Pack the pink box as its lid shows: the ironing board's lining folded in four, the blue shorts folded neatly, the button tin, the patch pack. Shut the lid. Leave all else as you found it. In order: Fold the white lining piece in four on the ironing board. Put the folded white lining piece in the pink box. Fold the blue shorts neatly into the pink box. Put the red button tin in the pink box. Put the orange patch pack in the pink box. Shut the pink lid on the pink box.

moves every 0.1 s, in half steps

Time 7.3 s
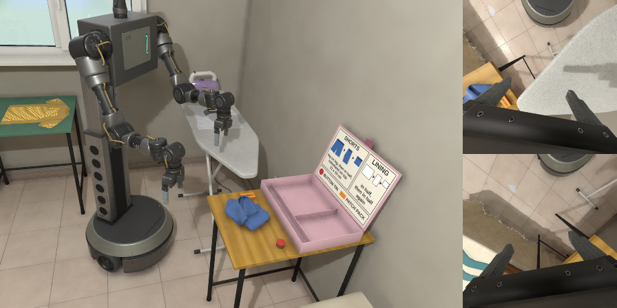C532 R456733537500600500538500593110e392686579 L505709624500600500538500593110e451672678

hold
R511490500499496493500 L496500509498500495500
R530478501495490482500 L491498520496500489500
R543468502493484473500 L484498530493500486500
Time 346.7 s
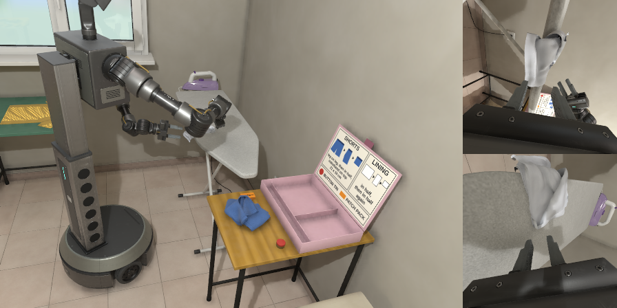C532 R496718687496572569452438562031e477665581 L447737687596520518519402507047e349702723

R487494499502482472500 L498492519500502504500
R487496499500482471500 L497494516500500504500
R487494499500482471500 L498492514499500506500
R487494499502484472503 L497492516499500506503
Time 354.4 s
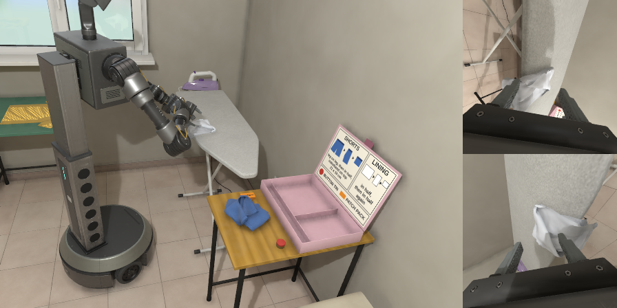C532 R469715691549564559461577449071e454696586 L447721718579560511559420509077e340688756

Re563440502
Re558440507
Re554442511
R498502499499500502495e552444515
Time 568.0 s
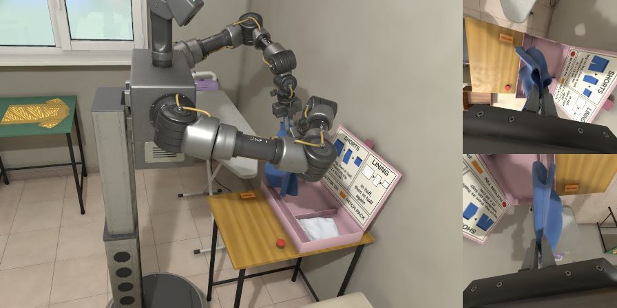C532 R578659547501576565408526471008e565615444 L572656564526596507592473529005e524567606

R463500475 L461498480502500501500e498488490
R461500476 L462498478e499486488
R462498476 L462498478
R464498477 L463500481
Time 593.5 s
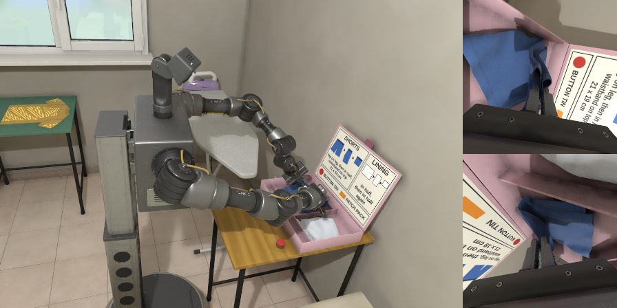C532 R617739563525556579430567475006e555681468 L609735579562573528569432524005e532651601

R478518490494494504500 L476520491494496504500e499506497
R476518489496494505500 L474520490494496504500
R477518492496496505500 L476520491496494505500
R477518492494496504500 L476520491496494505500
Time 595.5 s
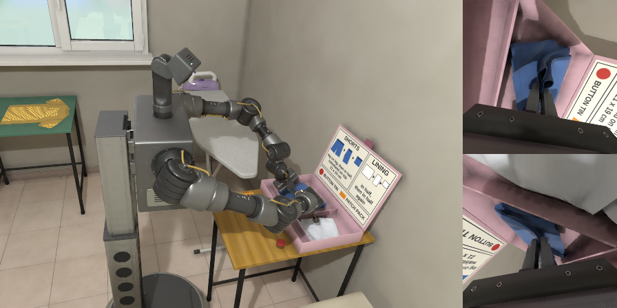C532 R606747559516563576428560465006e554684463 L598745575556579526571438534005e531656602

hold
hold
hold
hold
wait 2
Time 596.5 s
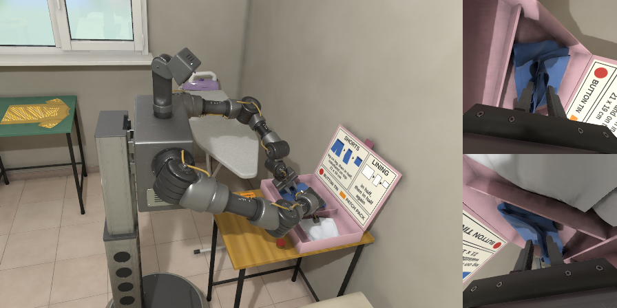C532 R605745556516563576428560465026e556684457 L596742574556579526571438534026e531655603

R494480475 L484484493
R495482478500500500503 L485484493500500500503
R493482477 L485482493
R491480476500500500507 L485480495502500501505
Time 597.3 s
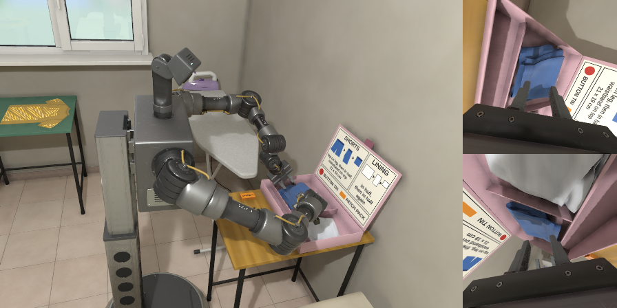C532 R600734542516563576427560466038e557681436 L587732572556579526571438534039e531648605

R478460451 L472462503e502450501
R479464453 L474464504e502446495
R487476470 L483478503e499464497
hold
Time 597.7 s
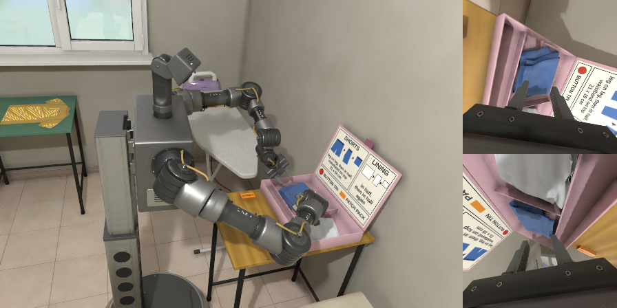C532 R596727533516563576428560465043e557679425 L582725573556579526571438534044e531638605

R500500500
hold
L500500500
hold
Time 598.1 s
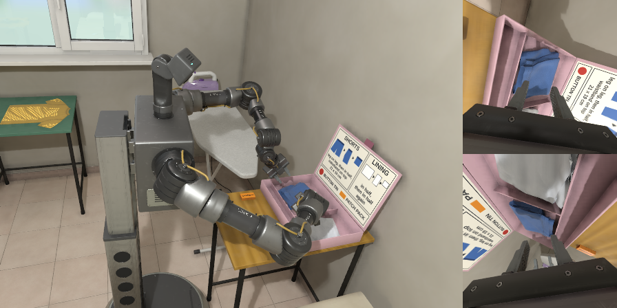C532 R596727533515563576428560465043e557679425 L582725573556579526571438534044e531638605

L497496497
hold
R500500500
L500500500
hold
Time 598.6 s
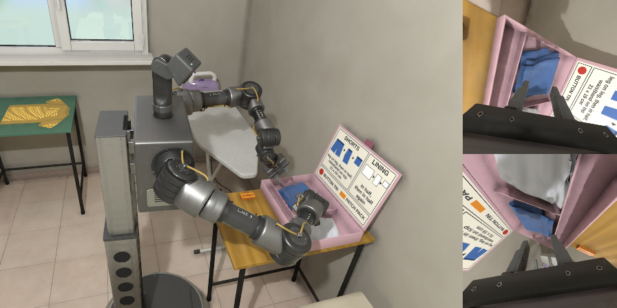C532 R596727533515563576428560465043e557679425 L582725573556579526571438534044e531638605

hold
R497496492496512505503 L489492506498500504503e495476506
R492492483489524510505 L480486515497502507505e492462512
R490490478486528511500 L474482519497502507500e489464519
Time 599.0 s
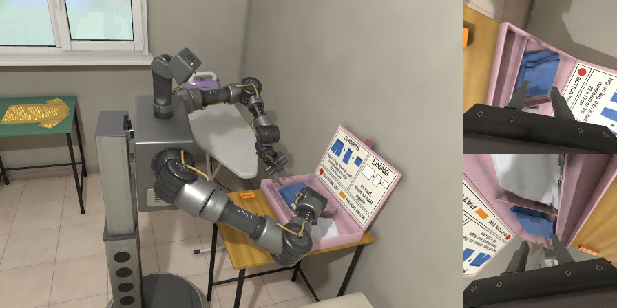C532 R595726531520568571421555471048e557678424 L579723575553581525573441534049e530633606

R489490480486528511505 L472484518497502507507
R491488481486528511500 L476482520497502507500
R491490481485528513503 L476484520496502509500
R489490480487528514500 L476482518496502509500
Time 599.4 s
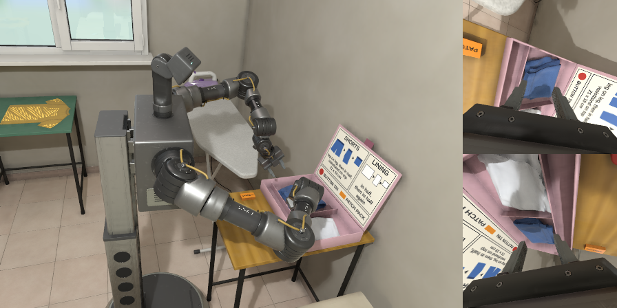C532 R593724526527576559412545483054e558674425 L574719579549584522577446535051e527629612

R488490479487528514500 L475482517497502507505
R488490479486528511500 L474482519499502508500
R490490478486528511505 L474482519499502508500
R489490480485528513500 L475484517497502507500
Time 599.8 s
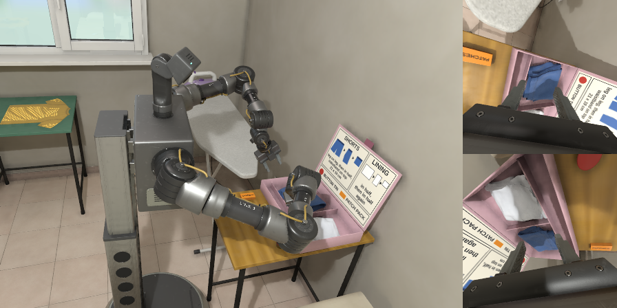C532 R591722521531584545407536499059e561669429 L569715582545587520580451534056e523625618

R488490479485528513500e517454530 L476484518497502507505
R488490479485528513500e518442528 L476484520496502509500
R488488477485528513505e515440529 L474482519496502509500
R486488478485528513500e512440536 L475482517497502507500
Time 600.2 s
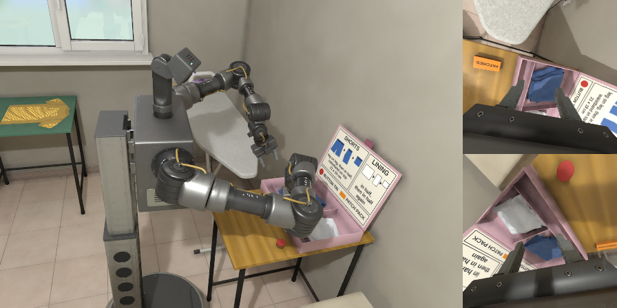C532 R588719517531590530405527515064e564659435 L563712586540590516584457534061e518622625

R487488476486528511500e509442533 L475482517497502507505
R487488476486528511500e507444534 L475484517497502507500
R486490478487528514500e504448535 L476484520497502507503
R485494480492530514500e503456523 L472484518496502509500
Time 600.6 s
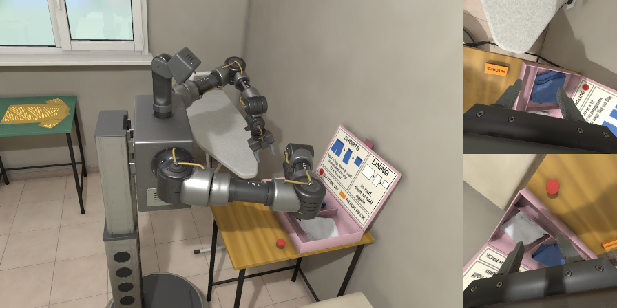C532 R585717512527595515408521533064e566647442 L558708590535593513586462534069e513619631

R487498481497532512503e502464510 L469484519498504510503
R485500480500532511500 L467486520498504510500
R484498482500530511500 L468484518498504510504
R482502481499530513500e498462504 L467486520498504510500
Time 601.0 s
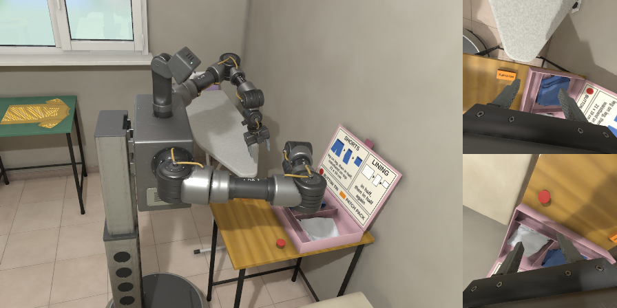C532 R582717508522597509416514553067e566643443 L551705594529595511590469532076e507617636

R484500482499532513500e498452504 L467486520498504510503
R484498482500532511500e497460501 L466486522496504509500e465476519
R484500482500532511500e498472499 L467486520496506509504e465466515
R485498480501532512500e497474497 L468484518498506510500
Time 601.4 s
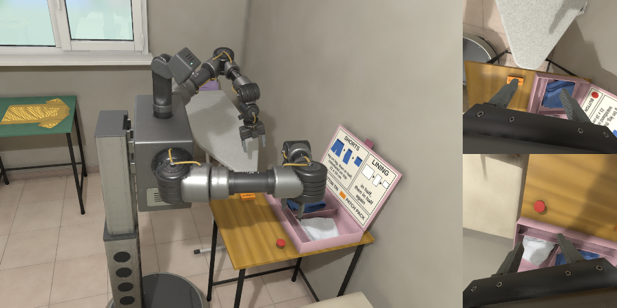C532 R579717504516599504431508572067e565634444 L544702599523597507593476529083e499612641

R485500480501532512500e496474498 L468484518497504512503
R484500482500532511500e496474498 L467484520497504512500
R483498484500530511500e496472500 L469486521496504509504
R483498484499532513500e496474494 L466486522496504509500
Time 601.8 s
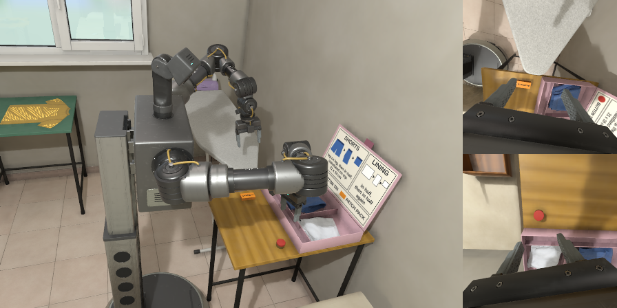C532 R575717500508600501449503586067e564628443 L537699603516599504595484527090e492611645

R484500482501532512500e496482494 L467486520498504510503
R484500482501532512500e498492490 L468484518498506510500
R484500482500530511500 L470486517498504510500
R490500489499518506500 L481490513
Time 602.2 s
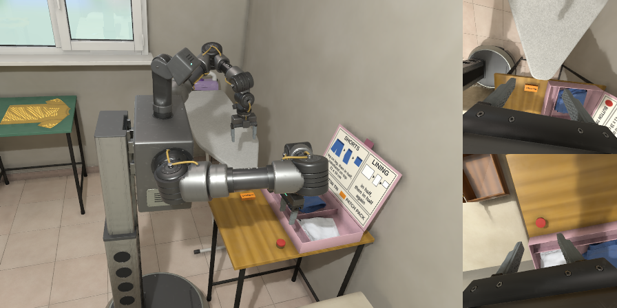C532 R572717497501600500469500595067e564626441 L531696607509600502597491524093e486610649

hold
hold
R500500500499500502500
hold
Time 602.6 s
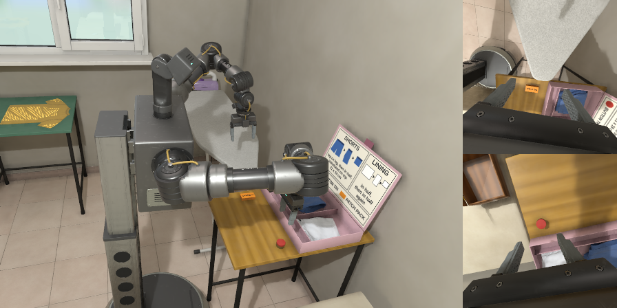C532 R572717497500600500470500595067e564626440 L530696608509600502597491524093e485610649

hold
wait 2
L500502500
hold
L499500502
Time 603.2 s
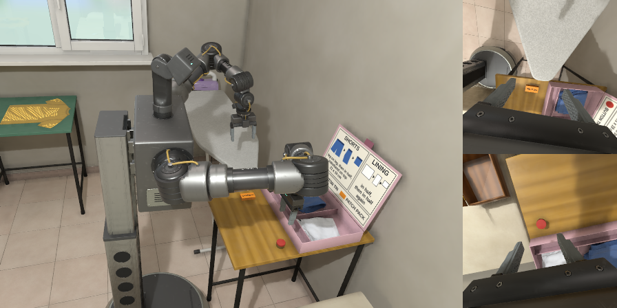C532 R572717497500600500470500595067e564626441 L530696608509600502597491524093e485610649

hold
L500500500
hold
R500504500 L500504500
R500516500e499516497 L500514500e500514500
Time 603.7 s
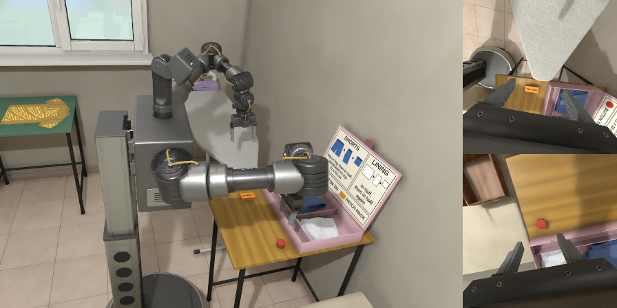C532 R572717497500600500470500595067e564627441 L530696608509600502597491524093e485610649

R500532500e499532497 L500532500e498530499
R501546498e499546497 L500546500e500544500
R501554498e501550498 L500554500e504552502
R500552500e501548498 L500552500e504548502
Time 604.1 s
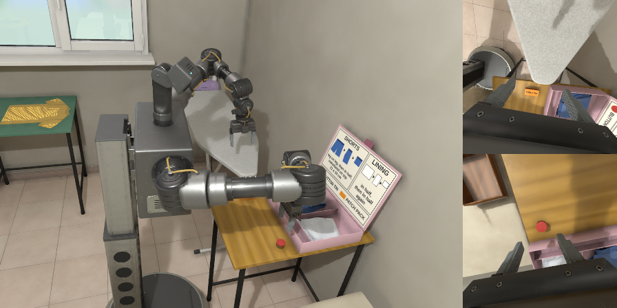C532 R572727497500600500470500595067e564635440 L530705608509600502597491524093e485619649

R500542500e500542500 L500542500e500542500
R500540500e499542497 L500538500e498542499
R500542500e501544498 L498542499e500544500
R500540500e501540498 L498540499e500540500
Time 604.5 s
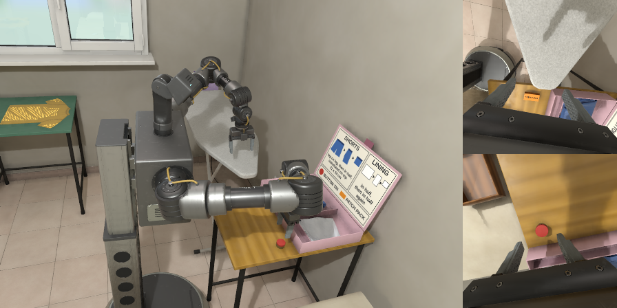C532 R572736497500600500470500595067e564645441 L530715608509600502597491524093e486628649

R500528500e499530497 L500530500e496532498
Le496518498
hold
hold
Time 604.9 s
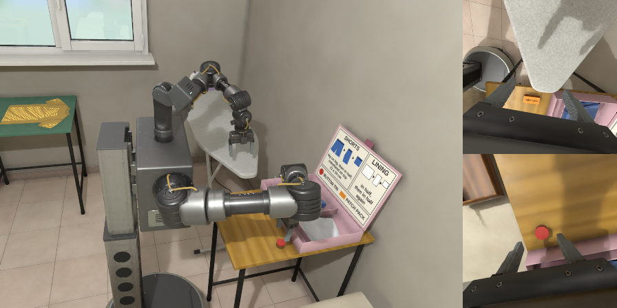C532 R572739497500600500470500595067e564649440 L530718608509600502597491524093e485632649

hold
hold
R502520505500500500496
R505536509500500500493
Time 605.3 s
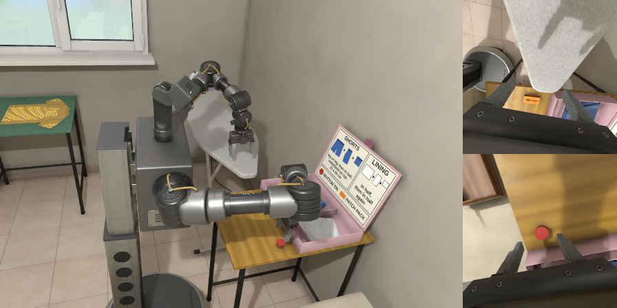C532 R572741497500600500470500595067e564650441 L530718608509600502597491524093e485632649

R507542510
R505542509
R504538506
R501534503
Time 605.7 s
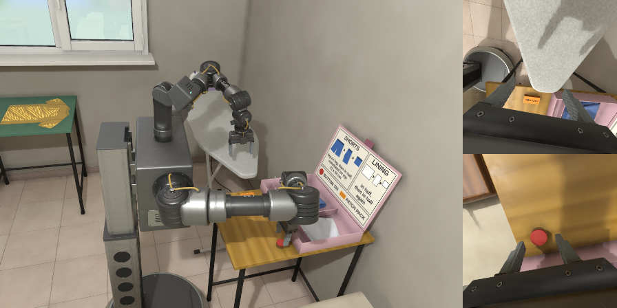C532 R573750499500600500470500595060e565656444 L530718608509600502597491524093e485632649

R500532500
R498532499
R498532499
R500530500
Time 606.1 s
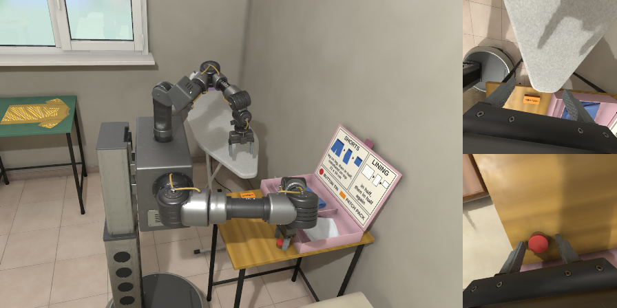C532 R573757499500600500470500595060e566661445 L530718608509600502597491524093e485632649

R500518500
R500506500
hold
hold
R498504499500500500495
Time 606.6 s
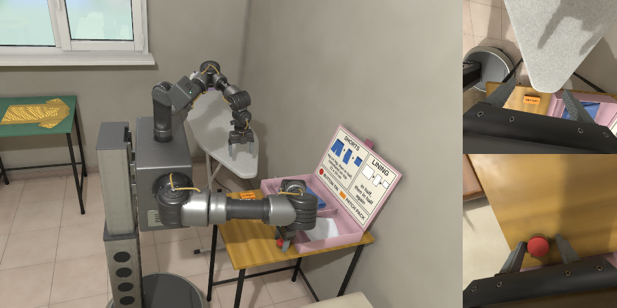C532 R573758499500600500470500595060e566663445 L530718608509600502597491524093e485632649

hold
hold
R498504499500500500495
hold
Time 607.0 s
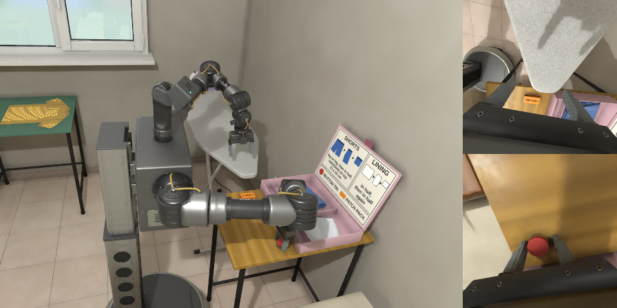C532 R573758499500600500470500595050e566663445 L530718608509600502597491524093e485632649

R500506500500500500495
hold
R500506500500500500495
hold
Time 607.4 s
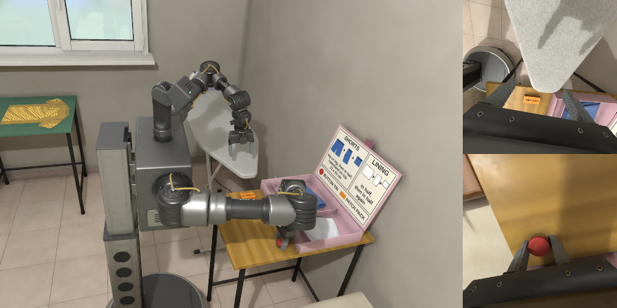C532 R573758499500600500470500595041e566663445 L530718608509600502597491524093e485632649

R498506499500500500495
hold
R498506499500500500495
hold
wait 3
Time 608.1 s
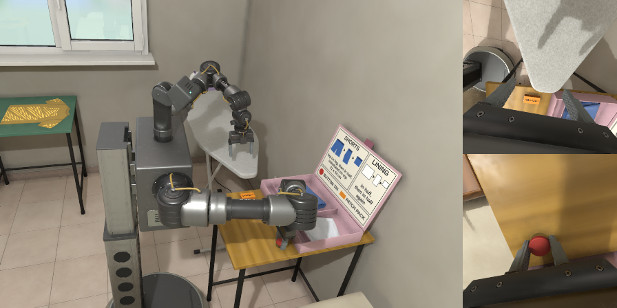C532 R573758499501600500470500595037e566663445 L530718608509600502597491524093e485632649

R499490497e499486497
R499476497e499476497
R500462500
R499462502
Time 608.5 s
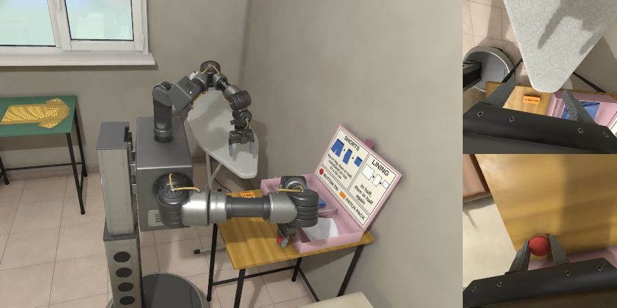C532 R573753499501600500470500595037e565659444 L530718608509600502597491524093e485632649

R500478500
hold
hold
hold
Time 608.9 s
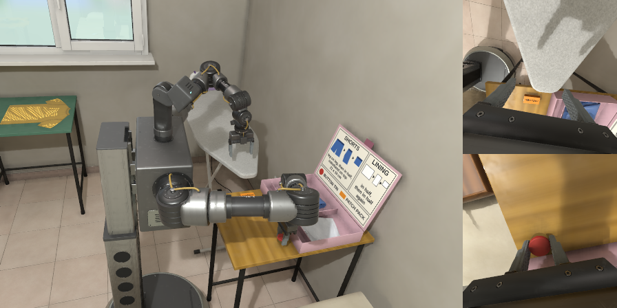C532 R573751499500600500470500595037e565657444 L530718608509600502597491524093e485632649

R502476514
R504452530
R505440537
R505444537
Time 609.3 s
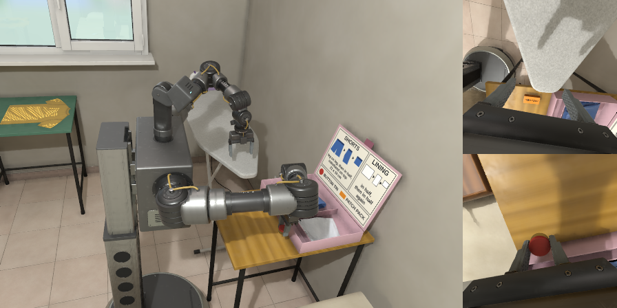C532 R574742505501600500470500595037e565652448 L530718608509600502597491524093e485632649

R508464545502500501500
R509488557e493490554
R511502562502500501500
R512500565502500501500
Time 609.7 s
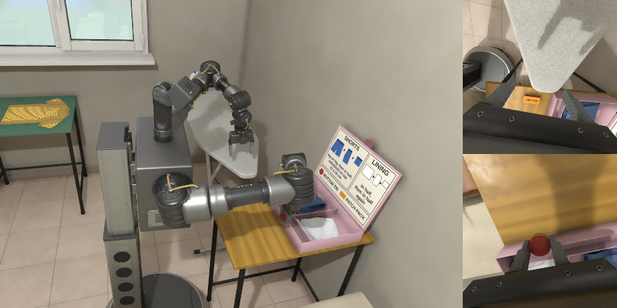C532 R576739517500600501470499595037e563649458 L530718608509600502597491524093e485632649

R512500565
R510500564504500500500
R511502562
R511500562
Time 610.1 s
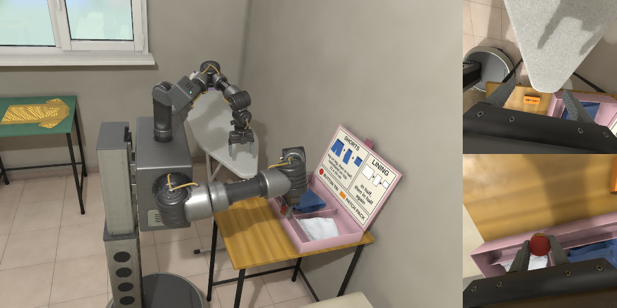C532 R579739530499600503470497595037e561651471 L530718608509600502597491524093e485632649

R511500562503500499500
R511500562
R511500562504500502500
R509500561
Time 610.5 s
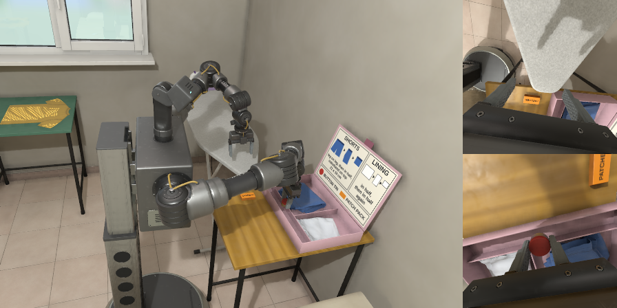C532 R582739544498600505470495595037e555654486 L530718608509600502597491524093e485632649

R503504552
R494506541
R490506533501500498500
R489506530
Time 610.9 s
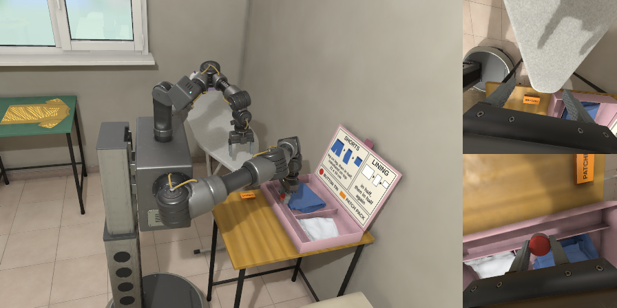C532 R580740552498600505470494595037e549657497 L530718608509600502597491524093e485632649

R494504519
hold
hold
hold
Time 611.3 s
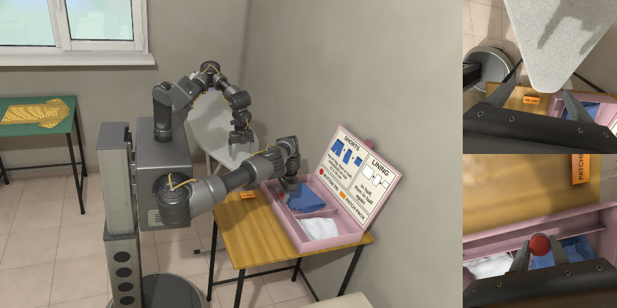C532 R580741554499600505470494595037e547658500 L530718608509600502597491524093e485632649

R499520497e501506498
R498540499498500499500
R498550499
R500546500498500499500
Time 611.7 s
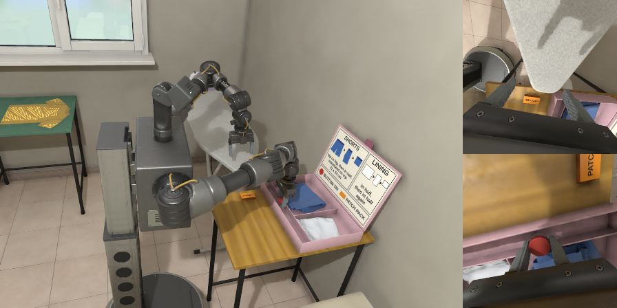C532 R580749554499600504470495595037e547662501 L530718608509600502597491524093e485632649

R498536499
R498526499
R500520500
R500520500
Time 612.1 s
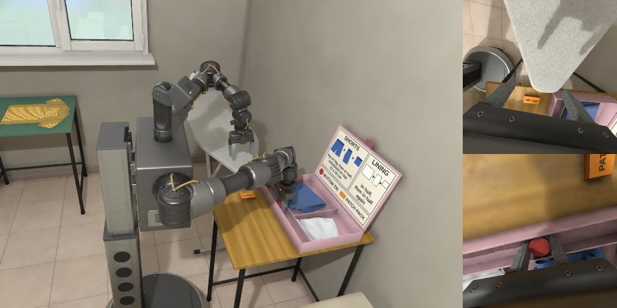C532 R580754554499600504470496595037e546666502 L530718608509600502597491524093e485632649

R500520500
R500520500
hold
hold
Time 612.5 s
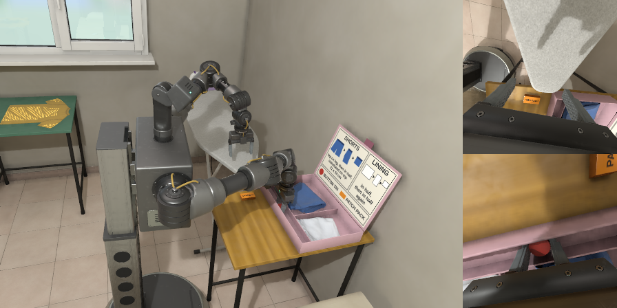C532 R580757554499600504470496595037e545669503 L530718608509600502597491524093e485632649

hold
hold
R500506500500500500516
hold
hold
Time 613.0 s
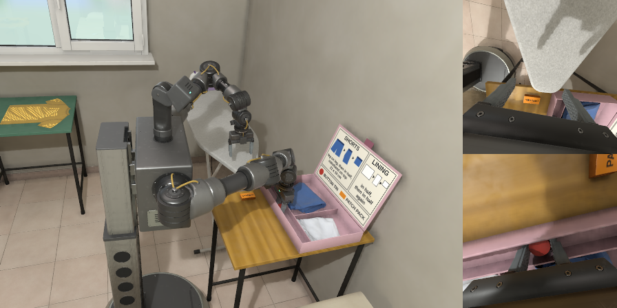C532 R579757554499600503470497595046e545669504 L530718608509600502597491524093e485632649

hold
hold
hold
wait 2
R501478498 L502500496499502502500
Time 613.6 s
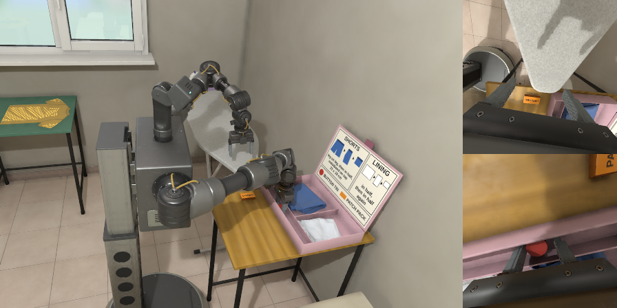C532 R579757554499600503470497595053e545669504 L530718608509600502597491524093e485632649

R501452498 L503500493
R503436499 L504500491
R498436499 L502500490499500502500
R498434499 L500500491
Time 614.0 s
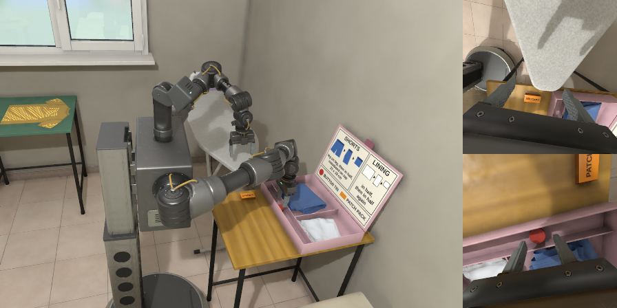C532 R580744554499600504470496595053e546661501 L531719606507600501597492523093e487632648

R500440500e501454494 L501500494499500502500
R500464500
R500486500
L501500498
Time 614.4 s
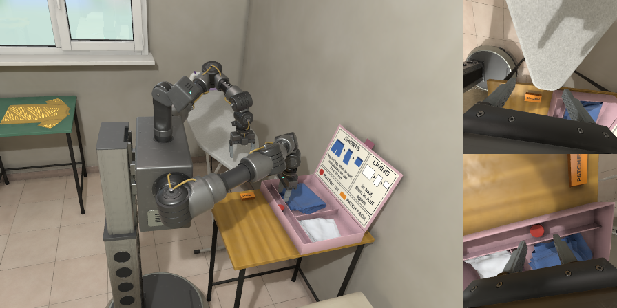C532 R580737554499600504470496595053e546655501 L531719606507600501597493523093e487632648

hold
hold
hold
R500492465500494496500 L505502480501500503500
R502484433501488494500 L510504463
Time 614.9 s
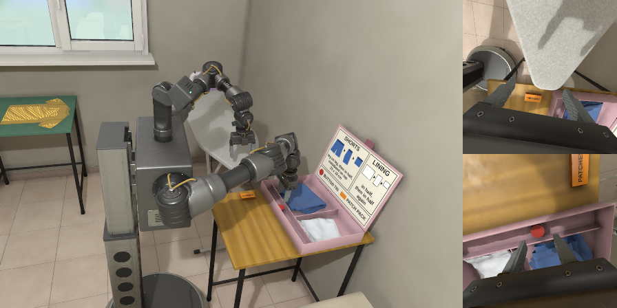C532 R579737552500600503469497595053e549653497 L531719604506600501597494523093e489632647

R508476416501486492500 L515506452500500504500
R506478415501486494500e539462404 L514506449
R501478419499486493500 L512508455498500504500
R499478420499486493500 L513506457498500504500
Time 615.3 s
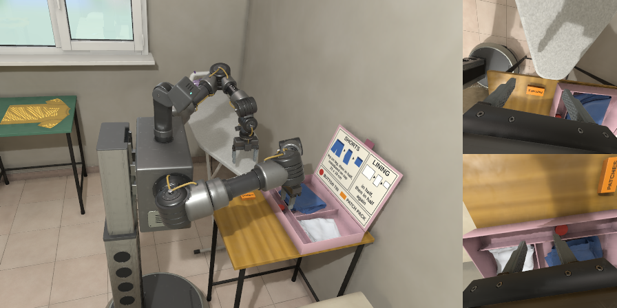C532 R580732534506600504459499591053e558646476 L534720594503600501597496523093e498631640

R501478421499486493500 L513506457498500504500
R505480417499486493500 L514506454498500504500e535494466
R505478417499486493500 L515506452498498504500
R501478419499486493500 L514510456
